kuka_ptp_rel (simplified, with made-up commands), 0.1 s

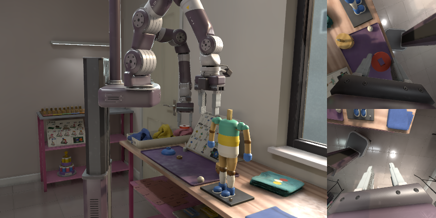R joints 40 13 19 117 0 31 97, 305 -394 447, 0 0 -100, 68 -73 0, 45. L joints 20 15 69 91 50 22 13, 299 205 273, -5 -32 -94, -99 14 0, 54. Torso joints 992. Base. Camera 92 -1397 606, 5 99 -15, 100 -5 1

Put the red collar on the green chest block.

L: PTP_REL {A1 -4.70, A2 -1.07, A3 -3.59, A4 2.24, A5 -0.36, A6 1.04, A7 5.34}
L: GRIP(43.8)
